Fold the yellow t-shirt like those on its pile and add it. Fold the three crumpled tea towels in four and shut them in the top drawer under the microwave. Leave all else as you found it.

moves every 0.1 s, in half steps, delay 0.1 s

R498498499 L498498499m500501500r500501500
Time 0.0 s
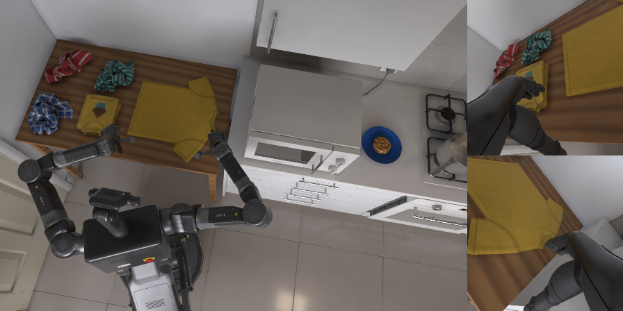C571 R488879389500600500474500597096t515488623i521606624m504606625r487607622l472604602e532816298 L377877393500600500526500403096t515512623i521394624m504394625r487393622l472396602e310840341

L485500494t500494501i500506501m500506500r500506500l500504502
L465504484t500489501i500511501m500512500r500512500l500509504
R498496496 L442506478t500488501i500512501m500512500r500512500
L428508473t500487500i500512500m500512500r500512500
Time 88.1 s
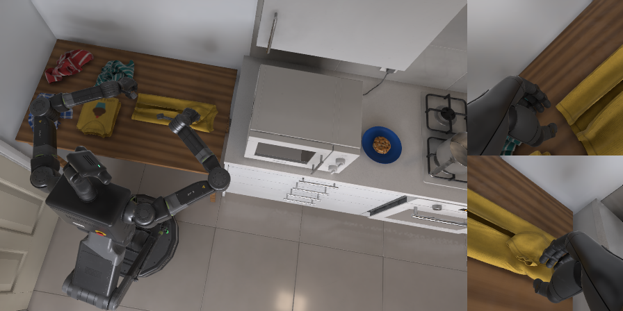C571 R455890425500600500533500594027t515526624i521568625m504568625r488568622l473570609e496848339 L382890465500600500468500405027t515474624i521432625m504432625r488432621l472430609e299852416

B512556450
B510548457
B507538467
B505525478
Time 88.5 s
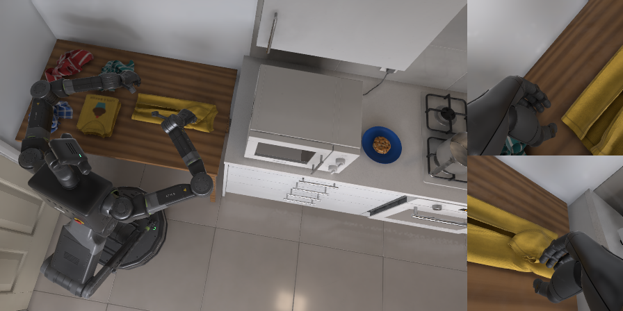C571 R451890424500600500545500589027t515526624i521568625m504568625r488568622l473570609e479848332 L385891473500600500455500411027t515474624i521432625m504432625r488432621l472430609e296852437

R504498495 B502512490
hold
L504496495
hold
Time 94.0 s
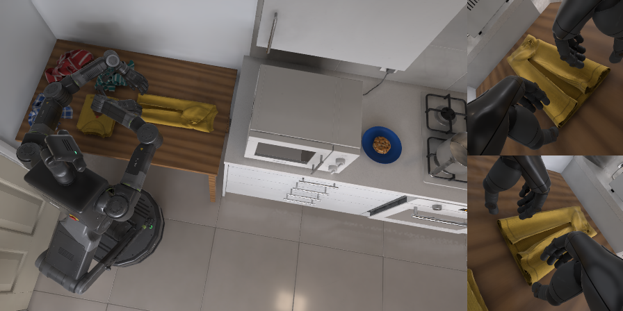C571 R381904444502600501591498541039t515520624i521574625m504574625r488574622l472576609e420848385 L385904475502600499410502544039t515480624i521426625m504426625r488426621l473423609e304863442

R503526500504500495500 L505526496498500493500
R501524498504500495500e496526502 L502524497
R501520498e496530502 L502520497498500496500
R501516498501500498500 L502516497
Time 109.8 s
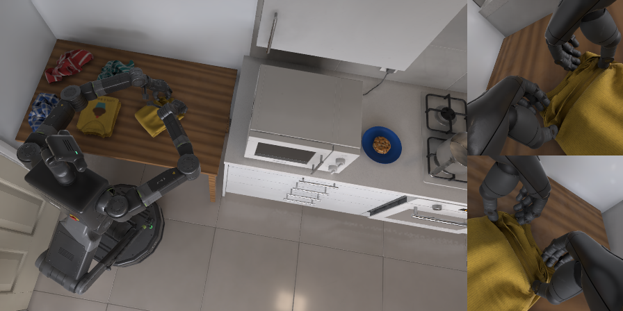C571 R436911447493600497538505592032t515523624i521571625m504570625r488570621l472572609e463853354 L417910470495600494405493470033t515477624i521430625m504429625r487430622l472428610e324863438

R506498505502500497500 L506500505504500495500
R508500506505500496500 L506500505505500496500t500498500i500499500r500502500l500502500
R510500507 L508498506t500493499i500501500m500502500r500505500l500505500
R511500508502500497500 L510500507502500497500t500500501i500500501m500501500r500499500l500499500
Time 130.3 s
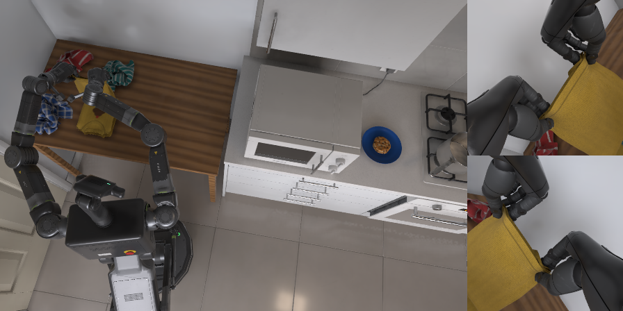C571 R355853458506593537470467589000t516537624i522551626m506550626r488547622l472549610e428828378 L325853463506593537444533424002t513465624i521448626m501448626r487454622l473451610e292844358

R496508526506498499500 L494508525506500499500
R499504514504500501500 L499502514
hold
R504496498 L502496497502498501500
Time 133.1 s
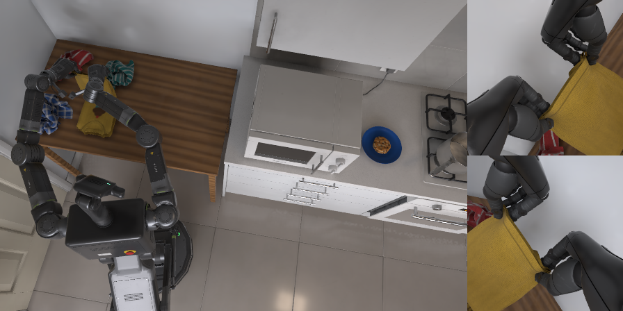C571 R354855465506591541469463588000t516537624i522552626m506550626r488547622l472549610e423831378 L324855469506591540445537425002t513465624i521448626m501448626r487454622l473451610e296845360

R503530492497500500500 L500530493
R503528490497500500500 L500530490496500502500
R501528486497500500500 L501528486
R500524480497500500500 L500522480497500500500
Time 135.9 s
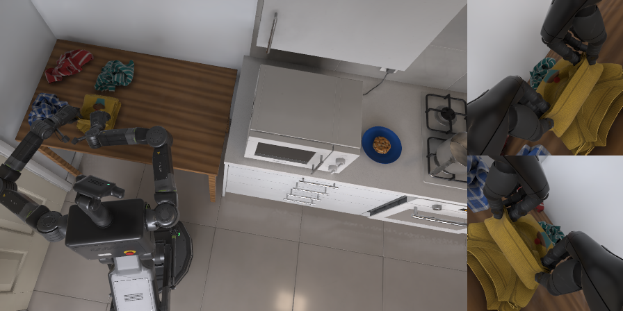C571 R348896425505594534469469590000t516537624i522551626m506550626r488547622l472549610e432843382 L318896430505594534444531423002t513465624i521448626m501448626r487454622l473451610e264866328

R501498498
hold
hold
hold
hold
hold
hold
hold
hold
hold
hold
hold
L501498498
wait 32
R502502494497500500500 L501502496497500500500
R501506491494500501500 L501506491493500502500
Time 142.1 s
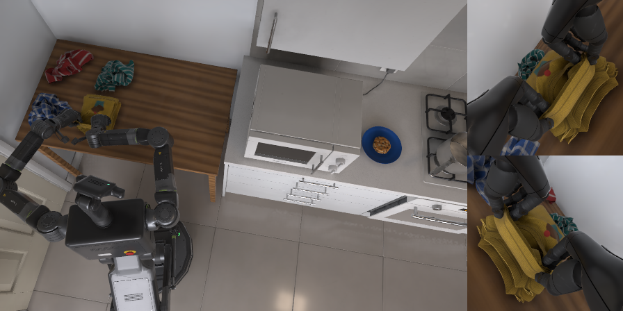C571 R347901421503598522470480593000t516537624i522552626m505550626r487549622l472551610e432846382 L317901426504597522443520420002t513464624i521447626m502447626r488453622l472449609e264866328

R501500491493500502500t499487500i499516499m499518499r500517499 L500500490493500502500t502512500i500484499m501485499r500480500l500484500
R501500491493500502500t499484501i499517499m500516499r501511499l501508499 L501500491492500501500t502515501i500485498m501486500r501485499l501492499
R501500491492500501500t500492500i500508499m500512499l501505499 L503500490492500501500t500508501i500489498m501494500r501494499l501496499
R501500488493500500500t500498500i500502500m500508500 L503500490494500501500t500502501i500493499r500498500
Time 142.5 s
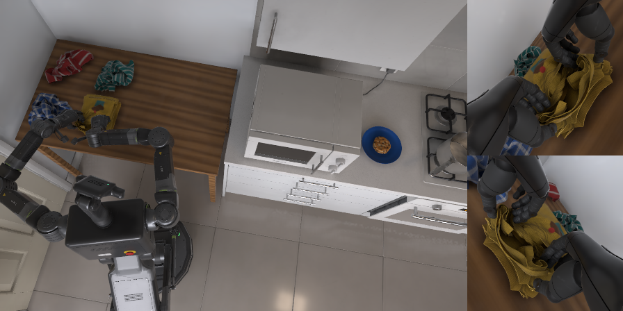C571 R347901419502598517470484594029t515525624i521570625m504569624r487568622l471568609e433847382 L317901424503599517443515419030t515475624i521431625m504431625r488431622l472432610e264865329

R501500488493500500500i500498500l501503500 L501500488494500501500t500499500i500498500m500501500
R499500487493500502500m500502500e497496500 L499498487492500501500t500495499i500497501m499500500r500502500l500501500
R499500487493500502500m500499501 L501498486492500501500t500490498i500502501m500501500
R501500486494500501500m500498501 L501500486493500502500t501484496i500506499m500503499
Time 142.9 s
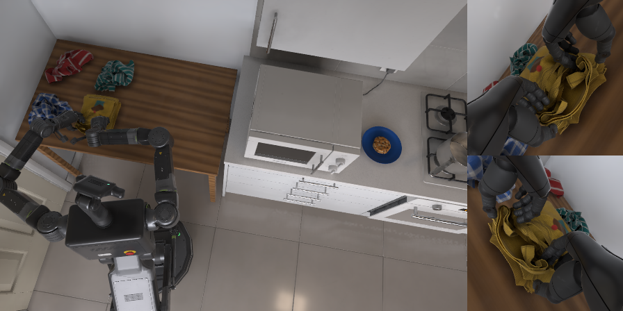C571 R346902417501599512470489595032t515524624i521569625m504574624r488569622l472572609e433847382 L316902421502599512443511418031t515474624i521425625m504430625r488431622l472430610e264865329

R500498483494500501500m500497501 L499500482494500501500t502479493i500512498m500505498
R498500479494500501500m500497500 L498500479494500501500t502484495m500505499r500501500
R498500476494500501500m500497500 L498500476494500501500t500496499i500503500m500502500l500501500
R498500476494500501500 L499500477t499505503i500500501r500502500l500502500e493490490
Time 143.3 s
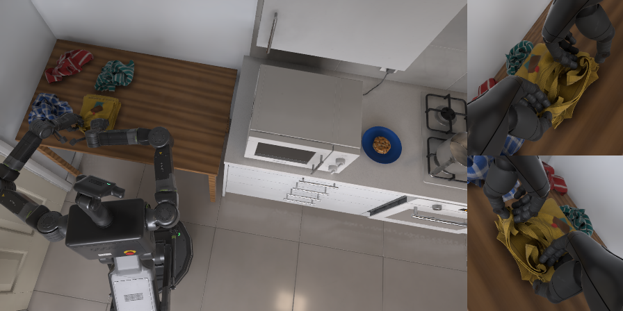C571 R346902413501600508470493595030t515524624i521569625m504571625r488569622l473572609e433847382 L316902418501600508443507418005t517454619i521434624m504435624r488433621l472431610e263865328

R499500477494500501500m500498500 L498500476494500501500t499507504i500499501r500503500l500503500
R499498477m500499500 L498500476494500501500t499507503i500499500
R499496477497500500500 L499498477t499505502m500501501r500502500l500502500
R498492479497500500500 L500494480497500500500r500502500l500502500
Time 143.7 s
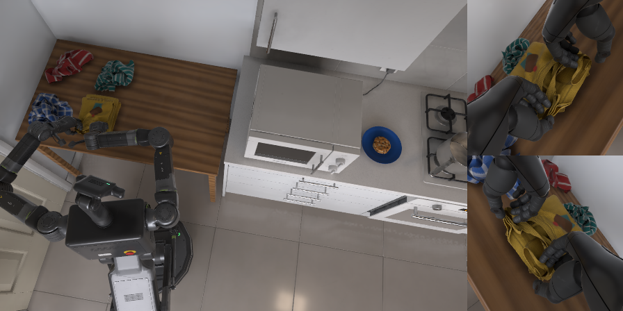C571 R345903409501600505470496595029t515524624i521569625m504569625r488569622l473572609e432847382 L315903413501600504443504418014t516462623i521431625m504434624r488436621l472433610e261863325

R499484482497500500500 L501484481t499513502i500500501m500496501r500495500l500495500
R500476483 L500474483t500512501
R501468488 L501468488m500495501
R500466493502500501500 L500466493502500501500m500499500
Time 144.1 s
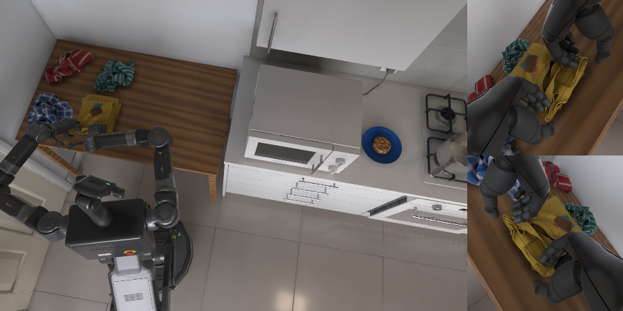C571 R345899405501600503470497595029t515524624i521569625m504569625r488569622l473572609e432846382 L315899410501600503443503418027t515473624i521431626m504431625r488432621l472430610e260862323

R502464497503500500500 L502462497
R503462500e498474496 L501460498503500500500
R503456500503500500500 L503456500m500501500
R501454498 L503454500503500500500
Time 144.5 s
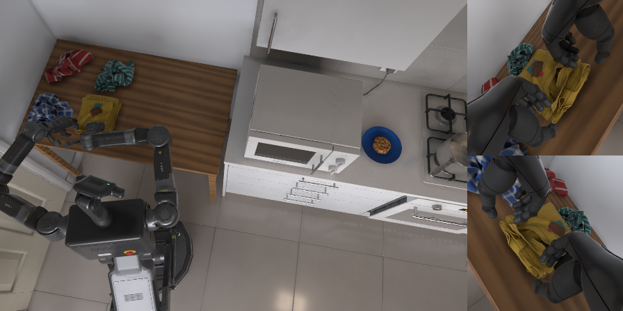C571 R345892405501600505470496595029t515524624i521569625m504569625r488569622l473572609e432842382 L315892409501600505443505418029t515475624i521431626m504430625r488431621l472429610e260860323

R503454500503500500500 L503452502503500500500
R503456502503500500500 L502454504503500500500
R503468502 L502470501
hold
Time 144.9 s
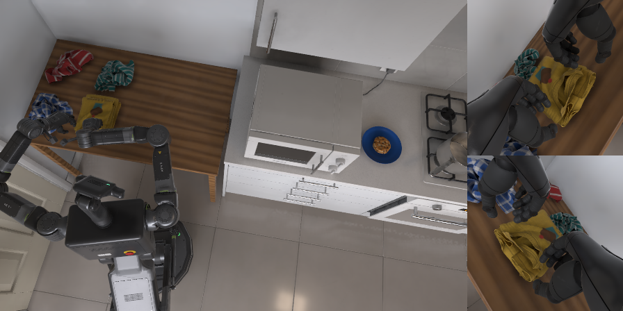C571 R345883405501600507470494595029t515524624i521569625m504569625r488569622l473572609e432837381 L315883410501600507443506418029t515475624i521431626m504431625r488431621l472429610e260857324

hold
hold
hold
R518494496500502500500 L509492504500496500500t500503500i500497500m500497500r500497500l500497500
R538488493499504502500 L515488511500490500500t500506500i500494500m500494500r500493500l500494500
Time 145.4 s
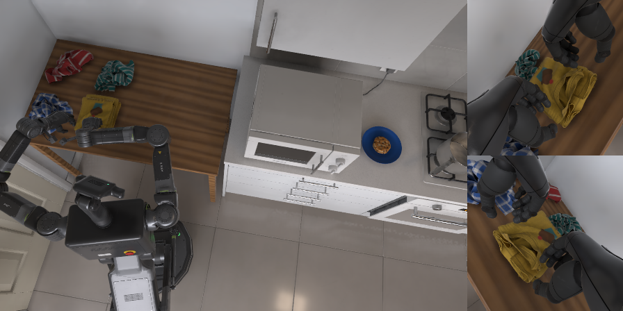C571 R345883405501600507470494595029t515524624i521569625m504569625r488569622l473572609e432836381 L315883410501600507444506418029t515475624i521431626m504431625r488431621l472429610e260857324

R555482493500504503500 L520484517497486500500t500506500i500494500
R562480493500506503500e556486501 L522484521496484499500
R569480494498506503500e560486499 L524484525496484499500r500499500
R575482493496508502500e568494498 L523488527498482499500
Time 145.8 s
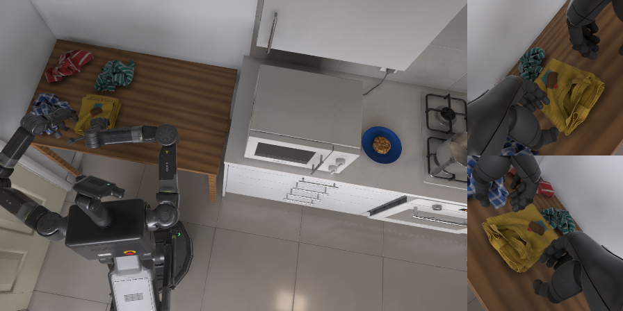C571 R356879404500600507474493596029t515524624i521569625m504569625r488569622l473572609e441835381 L319880414501600504452504412041t515481624i521425626m504425626r488424622l472423610e263855329

R579486493499508502500e571496495 L524490528498482499500
R582488493500510500500 L528494530497482500500
R585490495500512500500 L528500533497484500500
R587490496498512499500 L528502536499484502500
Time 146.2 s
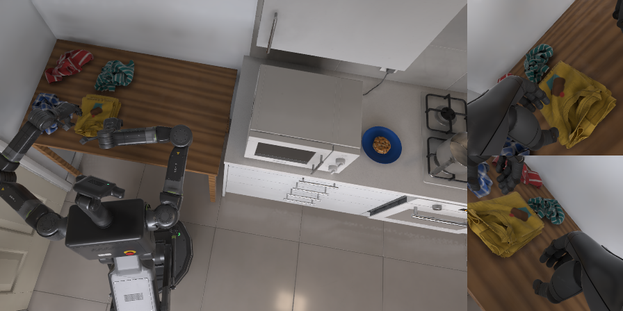C571 R372877403499600506480494598029t515524624i521569625m504569625r488569622l473572609e456833380 L323879420501600502464503407042t515481624i521425626m504425626r488424622l472423610e267854336

R586492498498512499500 L527504537499486502500
R584492500500510500500e571498477 L528506536499486502500
R583494501500510500500 L527508534500486500500
R580494502500510500500 L525510533500486500500e530494530
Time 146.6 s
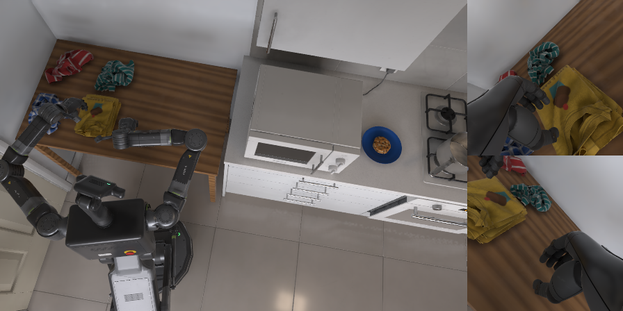C571 R390876403499600506488494599029t515524624i521569625m504569625r488569622l473572609e471834377 L329881428500600501474501404042t515481624i521425626m504425626r488424622l472423610e274854344

R572494503500510500500 L522512531499488502500
R566496501498510499500 L520514530499488502500
R558498502498508499500 L518514526500490500500
R548498503500506500500 L513512522500492500500
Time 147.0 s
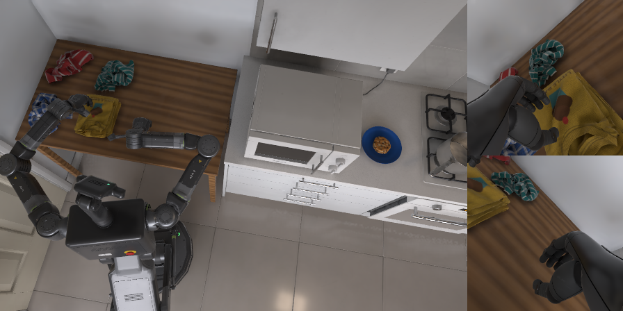C571 R404875404499600505495495600029t515524624i521569625m504569625r488569622l473572609e484835371 L333884435500600500482500402042t515481624i521425626m504425626r488424622l472423610e280853350

R527498500500504500500 L506506512
L503502502
hold
L500498497
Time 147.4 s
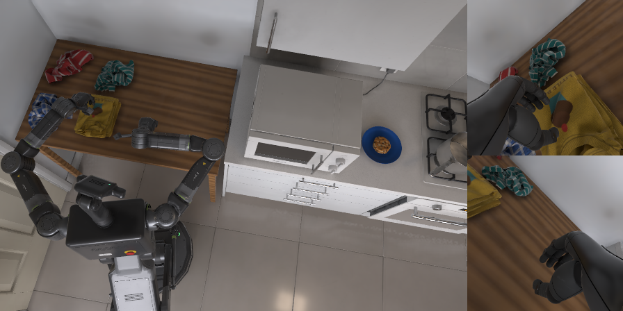C571 R409875404499600505498495600029t515524624i521569625m504569625r488569622l473572609e489836368 L335885438500600500485500401042t515481624i521425626m504425626r488424622l472423610e283853352

hold
hold
R500498500
R497498500
hold
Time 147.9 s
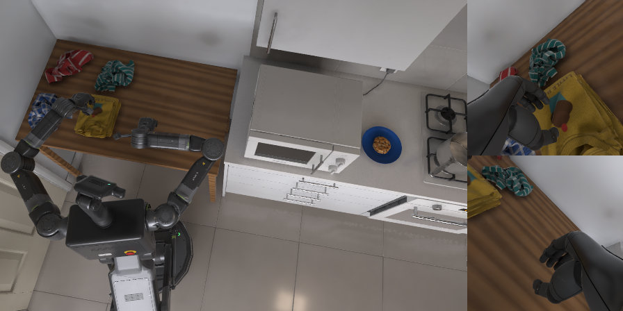C571 R409875405500600505498495600029t515524624i521569625m504569625r488569622l473572609e489836368 L335885438500600500485500401042t515481624i521425626m504425626r488424622l472423610e283853352

hold
hold
L500496497 B501500500
B508498500
B521494500
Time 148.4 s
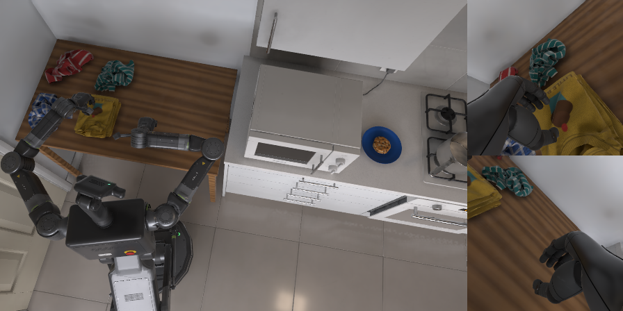C571 R409875405500600505498495600029t515524624i521569625m504569625r488569622l473572609e488836368 L335885438500600500485500401042t515481624i521425626m504425626r488424622l472423610e283853352

L500502503 B535490500
B542488500
L502504507 B541489500
B530491500
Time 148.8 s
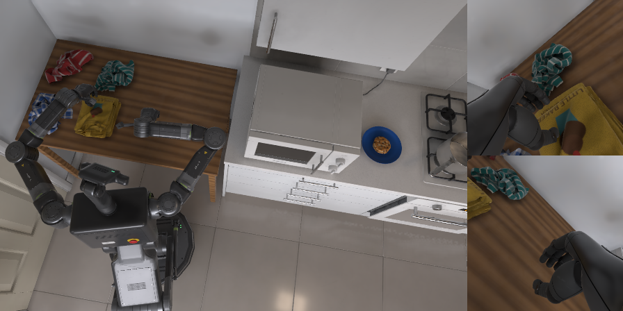C571 R411876420500600505498495600029t515524624i521569625m504569625r488569622l473572609e490836381 L337886453500600500485500401042t515481624i521425626m504425626r488424622l472423610e285854365

B515495500
hold
hold
hold
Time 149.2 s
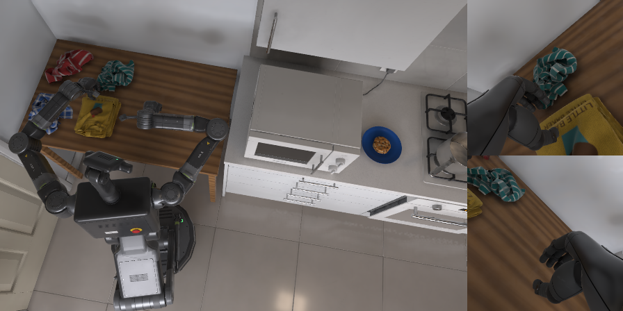C571 R412875425499600505498495600029t515524624i521569625m504569625r488569622l473572609e492835389 L338885458500600500485500401042t515481624i521425626m504425626r488424622l472423610e286853373

hold
hold
R502500501
hold
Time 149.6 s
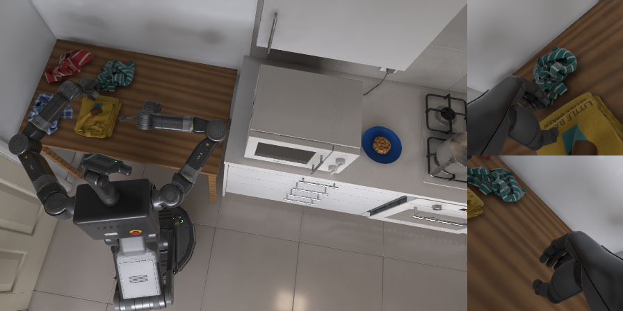C571 R412876426500600505498495600029t515524624i521569625m504569625r488569622l473572609e492836389 L338886458500600500485500401042t515481624i521425626m504425626r488424622l472423610e287854373

hold
hold
hold
L498510499
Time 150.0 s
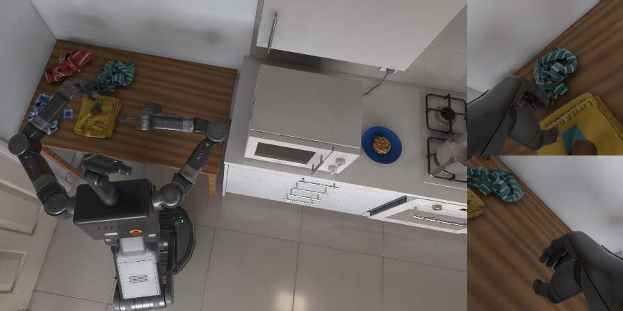C571 R412875425500600505498495600029t515524624i521569625m504569625r488569622l473572609e492836389 L338885458500600500485500401042t515481624i521425626m504425626r488424622l472423610e286853373

L497522498
L492532497
L492536497497500500500
L494536498
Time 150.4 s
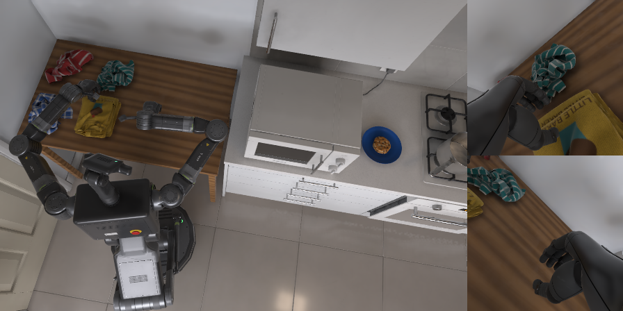C571 R412875425500600505498495600029t515524624i521569625m504569625r488569622l473572609e492836389 L337890458500600500485500401042t515481624i521425626m504425626r488424622l472423610e286856372

L495536496
L495532496
L497528498
L500524497
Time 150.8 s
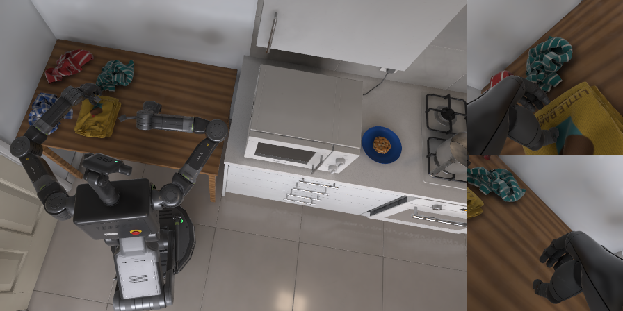C571 R412875425500600505498495600029t515524624i521569625m504569625r488569622l473572609e492836389 L336898458500600499485499401042t515481624i521425626m504425626r488424622l472423610e285859371

L500522497
L501518498
L501516498
L501510498
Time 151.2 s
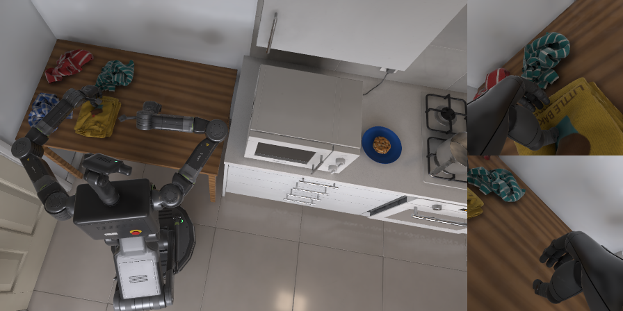C571 R412875425500600505498495600029t515524624i521569625m504569625r488569622l473572609e492836389 L336902458500600499485499401042t515481624i521425626m504425626r488424622l472423610e285862371

L500508497
hold
hold
hold
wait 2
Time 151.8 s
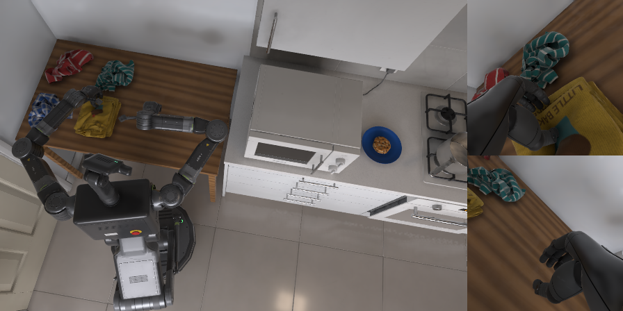C571 R412875425500600505498495600029t515524624i521569625m504569625r488569622l473572609e492836389 L336903458500600498485498401042t515482624i521425626m504425626r488424622l472423610e285862371

Lt500497501i500504500m500504500r500503500l500502500
L500506500t500495501i500506500m500506500r500505500l500503500
L500506503t500495500i500506500r500505500l500503500
L500508503t501494500i500506500m500506500r500505500l500504500
L499508504t501498500i500506500m500506500r500505500l500504500
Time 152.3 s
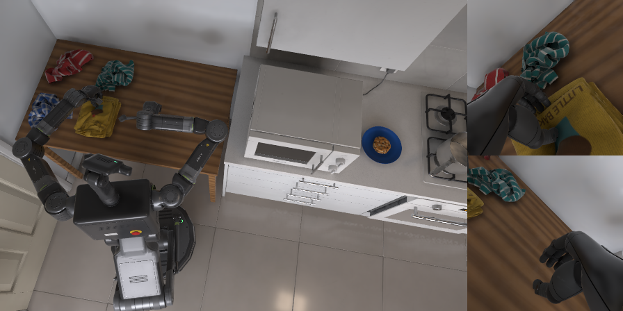C571 R412875425500600505498495600029t515524624i521569625m504569625r488569622l473572609e492836389 L336903458500600498485498401036t514481625i521431626m504431626r488429622l472426610e286862371

Li500506500m500506500r500505500l501504500
L500508503i500506500m500506500r500505500l501505500
L500508503i500506500m500506500r500505500l500506500
L501508506t501495499i500507499m500506499r500505500
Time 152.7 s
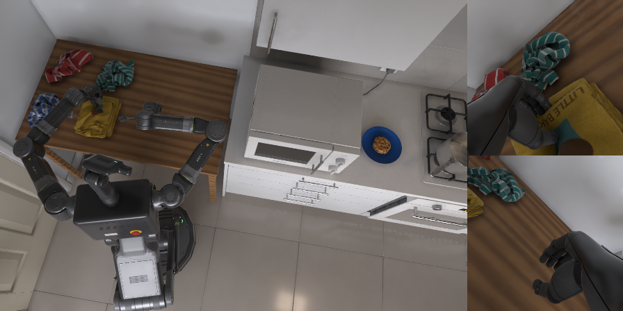C571 R412875425500600505498495600029t515524624i521569625m504569625r488569622l473572609e492836389 L336903459500600498485498401031t514484625i521438626m504438626r488435622l473432610e286862372

Li500507499m500506499r500505500l500506499
L499508504i500506500m500505500r500505500l500506499
L500506503i500504500m500504500r500505500l500506500
L500506503t501494500i500505500m500505500r500505500l500505500
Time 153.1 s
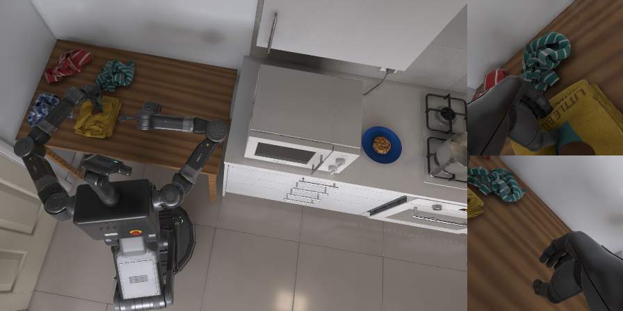C571 R412875425500600505498495600029t515524624i521569625m504569625r488569622l473572609e492836389 L336903460500600498485498401026t514486625i521446626m504445625r488442622l472439609e287862373

L499506504i500506499m500505500r500505500l500505500
L499506504i500506499m500505500r500505500l500505500
L500506503t501491500i500502500m500501500r500506500l500506500
L500506503t502475496i499507497m500503498r500506500l501506500
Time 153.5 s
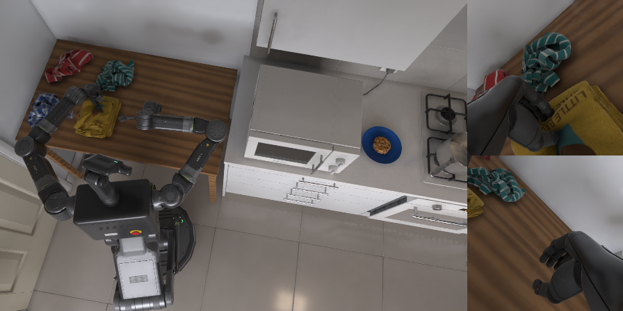C571 R412875425500600505498495600029t515524624i521569625m504569625r488569622l473572609e492836389 L336903461500600498485498401021t514487625i521451625m504451626r488448622l472445609e288862373

Lt504461490i498515493m501507496
Lt506454483i497519490m501511494
Li498516491m501511496l500501500
Lm500509496
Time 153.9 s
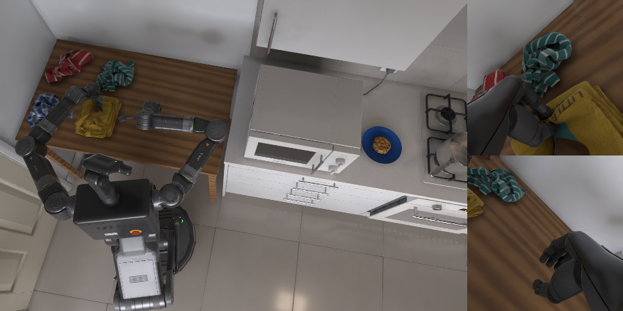C571 R412875425500600505498495600029t515524624i521569625m504569625r488569622l473572609e492836389 L336904462500600498485498401000t514471623i521456623m505454623r488453622l473451609e288863373

Lt505464484
Lt505464484
hold
Lt505464484
L501498498
L502494501503500500500
L502492504
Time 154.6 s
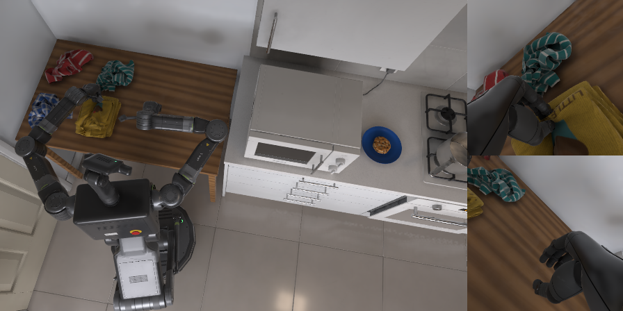C571 R412875425500600505498495600029t515524624i521569625m504569625r488569622l473572609e492836389 L336904461500600499485499401000t514469623i521454624m505454625r488453622l472451609e288863373

L502490507506500499500
L503492510e503492502
L502494511504500498500
L502496511503500500500
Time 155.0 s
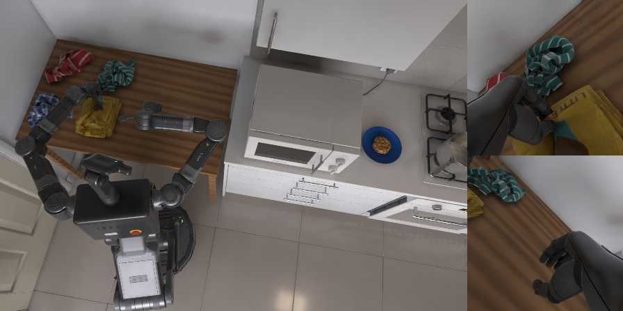C571 R412875425500600505498495600029t515524624i521569625m504569625r488569622l473572609e492836389 L337903464500600501485501401000t514468623i521453624m505454625r488453622l472451609e288862373

L503498512503500500500
L502498511
L501498508
L501498506
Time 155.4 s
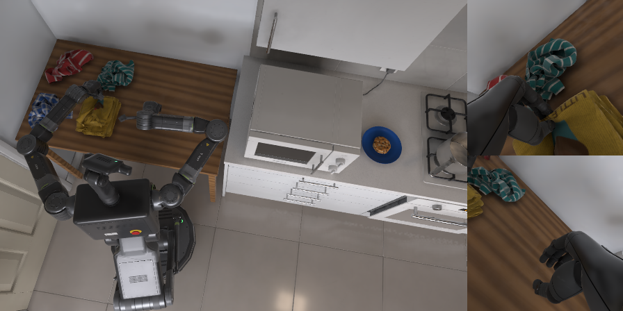C571 R412875425500600505498495600029t515524624i521569625m504569625r488569622l473572609e492836389 L337903466501600503485503401000t514468623i521453624m505454625r488453622l472451609e290862374

hold
hold
L501498498502500501500
hold
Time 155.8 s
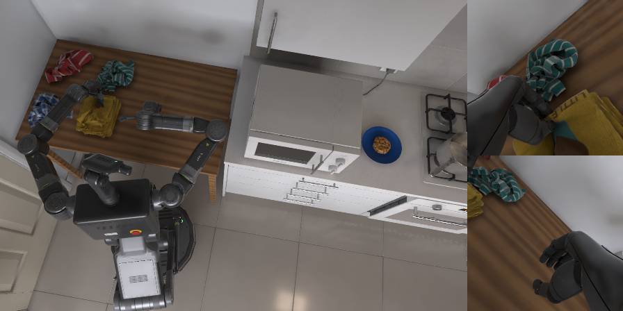C571 R412875425500600505498495600029t515524624i521569625m504569625r488569622l473572609e492836389 L337902467501600503485503401000t514468623i521453624m505454625r488453622l472451609e291862375

hold
L500498497
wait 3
Lt505466485i498518491m500508495r500499500l500499500
L500498500t503479492i499504497m499497498r499492501l498492501
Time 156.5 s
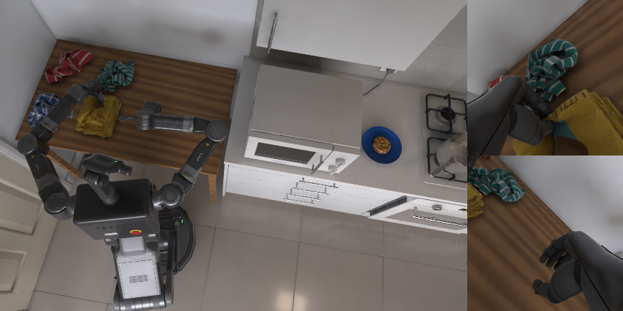C571 R412875425500600505498495600029t515524624i521569625m504569625r488569622l473572609e492836389 L337902467500600503485503401000t514468623i521453624m505454625r488453622l472451609e290862375

Lt501499499i500486501m499483500r500485501l499481501
Lt501510501i501477501m500480501r500482500l500480500
Lt501514502i500478500m501485500
Li500486500m501489501r500492499l501493499
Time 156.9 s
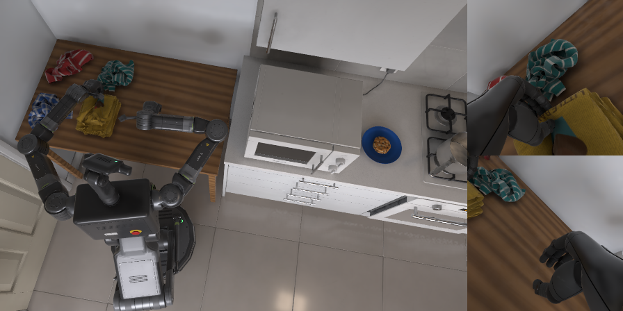C571 R412875425500600505498495600029t515524624i521569625m504569625r488569622l473572609e492836389 L337903467500600503485503401020t515471623i521436626m503437625r488437622l471432610e291862375

Lt500504501i500496500r500494500l501496499
Lt500501500
Lr500497500
hold
